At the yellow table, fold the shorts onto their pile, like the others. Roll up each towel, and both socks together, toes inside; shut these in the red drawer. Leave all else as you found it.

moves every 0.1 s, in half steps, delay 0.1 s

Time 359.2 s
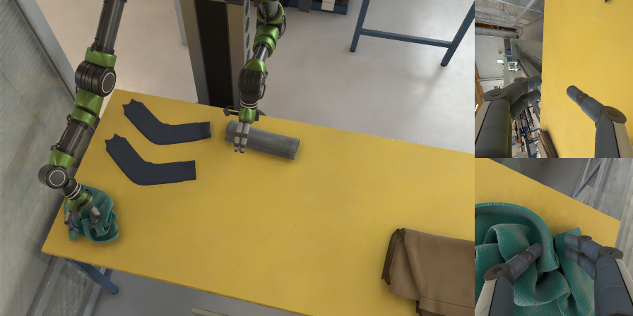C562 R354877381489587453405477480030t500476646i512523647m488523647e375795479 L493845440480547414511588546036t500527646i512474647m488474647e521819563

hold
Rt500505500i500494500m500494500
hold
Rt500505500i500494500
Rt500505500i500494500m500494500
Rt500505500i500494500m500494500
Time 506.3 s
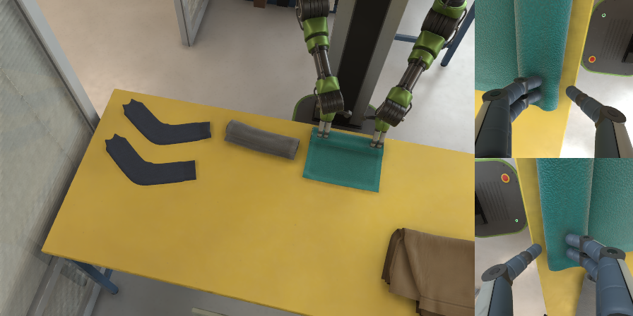C562 R571878479497599486478486403034t500474645i512525647m488525646e555787548 L619878468497599486522515596035t500526645i512474647m488475646e660787526

R506504520491500501500 L504504521490498504500m500501501
R504506518486500504500 L504506518485500502500
R503506517478500507500 L503506517477500505500i500501499
R503508517472500508500 L503508517471500506500
R503508517467500507500 L505508516468500509500
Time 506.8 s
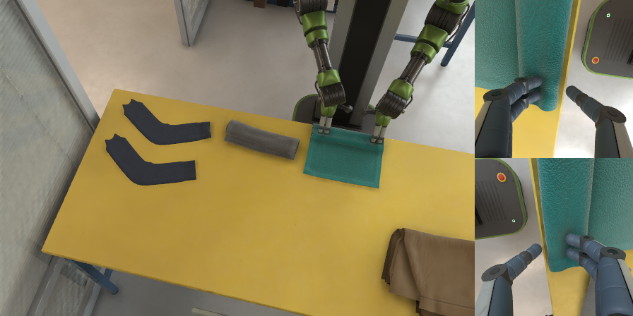C562 R572879483494597477479476405035t500474645i512526647m488525647e553787558 L620879472495597476522525594035t500526645i512475647m488474647e666786535

R504508514467500507500 L504508514468500509500
R504508514467500507500 L504508514468500509500
R504508514467500507500m500499499 L502508515468500509500
R502508515467500507500 L502508515468500509500m500502499
R502510515467500507500i500498500 L504508514468500509500
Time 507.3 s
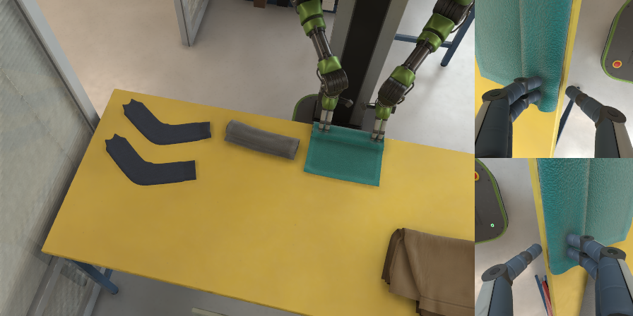C562 R573881486489588454480453414035t500474645i512526647m488525647e548785569 L621881474490588454519547586035t500526645i512475647m488474647e675785543

R504510514467500507500 L504510514466500510500
R504510514465498508500 L504510514466500510500i500502500
R504510514466498510500m500498500 L504510514466500510500
R504510514468500509500 L504510514468500509500
R503508512468500509500 L503510512468500509500
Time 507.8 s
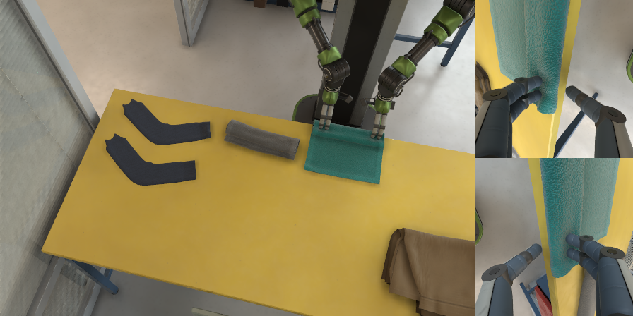C562 R573882488485575436484434427035t500474645i512525647m488526646e542784574 L621882476486575435516566573034t500526645i512475647m488475646e682783546

R503508512467500507500 L503510512468502509500
R502508511468500506500i500498500 L502508511469502507500
R502508511471500506500 L502508511471502506500
R503506508477500505500 L501506509475500506500
R503504505482498504500 L501504506482500504500
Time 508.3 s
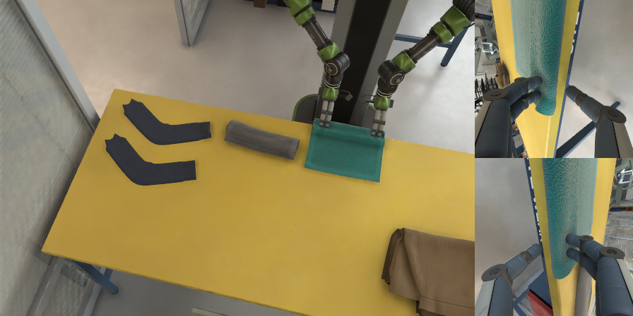C562 R573884489481557420487418444034t500474645i512525647m488525647e536783573 L622884478482557420513582556034t500526645i512475647m488475646e689782542

L499502503
R501502502m500498499 Lm500502500
L498500501498500501500
Ri500498499 Li500501499
Rm500498500
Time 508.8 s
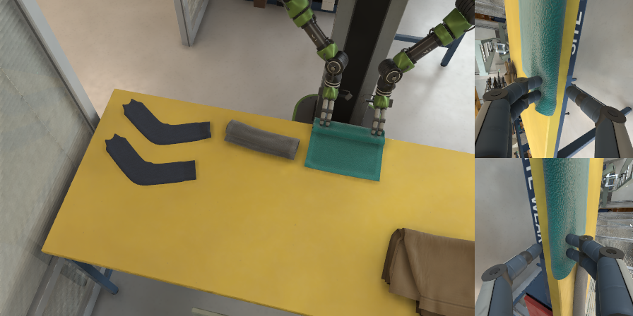C562 R574884490481550416489414451034t500474645i512525647m488525646e534783571 L622884479481550416511587549034t500526645i512475647m488475647e690782539

Li500501499
Rt500504500i500495500m500495500 L500500500t500496500i500505500m500505500
R500498500 L500498500i500504500
R499496498t500505500i500495500m500495500 L502496499t500496500m500505500
R499494498499502498500t500504500i500494500m500495500 L502496499t500496500i500505500m500506500
Rt500504500i500494500m500495500 L501496497t500496500
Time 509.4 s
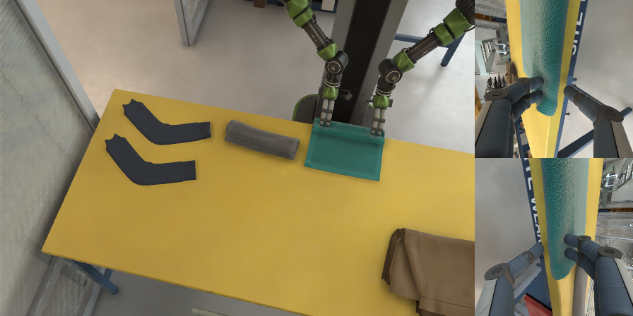C562 R574884490481550416489414451027t500478645i512522647m488522647e534783571 L622884479481550415511587549028t500523645i512477646m488478647e690782539

R499496498t500504501i500494500m500494500 L499496498t500496500i500505500m500506499
R499496498t500504500i500493499m500494499 L499494498t500496500i500505500m500507499
R499494498t500505500i500493499m500493499 Lt500496500i500506500m500507499
Rt500506499i500493499m500493499 L501494497t500496500
R500494500i500493499 Lt500495500i500506499m500506499
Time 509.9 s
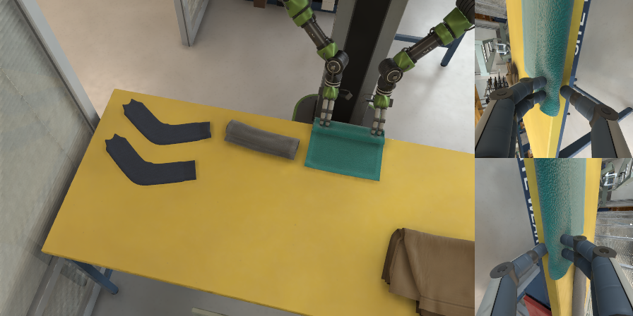C562 R573883489481550416488413451017t500483646i512517647m488517647e534783571 L622883478481550416511587549018t500517645i512482647m488483647e690782539

R499494498t500505500i500493499m500494500 L502496499t500495500i500507499m500506499
Rt500505500i500492499m500493499 L500496500t500495500i500507499m500506499
R499496498t500505500i500492499m500493499 L500496500t500495500m500506500
Rt500501500i500491499m500492499 Lt500494499i500507499m500507499
Rt500501499i500496498m500492499 Lt500499499i500508499m500508499
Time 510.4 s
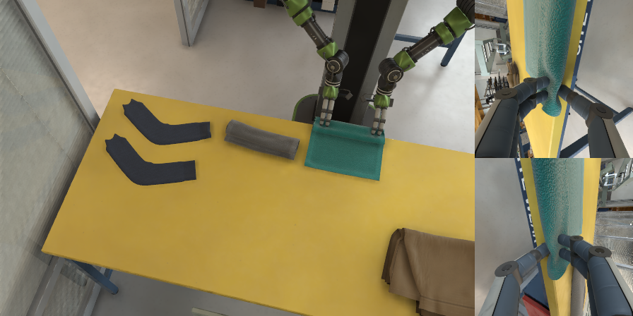C562 R573882489481550416488413451009t500487646i512513649m488514648e534783572 L622882478481550416511587549010t500513646i512486648m488486648e691781540

Rm500491499 Lm500504499
Rm500493498 Lt500493497i500506497m500507497
Rt500509497i500489497m500492496 Lt500486494i500510495m500511495
Rt500515494i500485495m500487494 Lt500480491i500514493m500515493
Rt500519491i500482493m500484492 Li500515493m500515493
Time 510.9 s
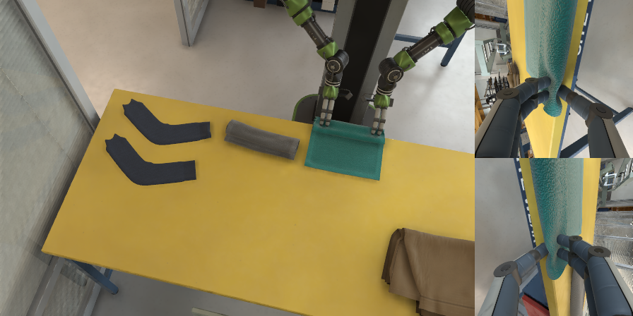C562 R573881489481550416488413451007t500487646i512512648m488511648e534783572 L622881478481550415511587549007t500512645i512487648m488488647e691781540

hold
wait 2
R498498501504500500500 L502496499506500499500
R499494498511500498500 L501492497511500498500
R498486497518500496500 L500484496518500496500
R497480495526500493500 L497480492525500494500
